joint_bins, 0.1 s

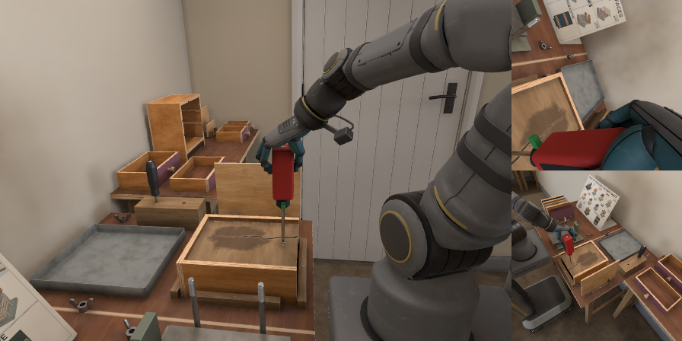R joints 70 -35 8 141 43 48 -97, 267 -208 255, 4 -38 -92, 100 10 0, 36, tips 12 12 104, 17 60 105, 3 61 105. Torso joints 529. Base. Camera 220 380 479, 15 -92 -36, -99 -15 -4

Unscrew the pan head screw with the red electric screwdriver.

128 128 128 128 128 128 128 69 128 128 128 128 128 128 128 128 128 128 128 128 128
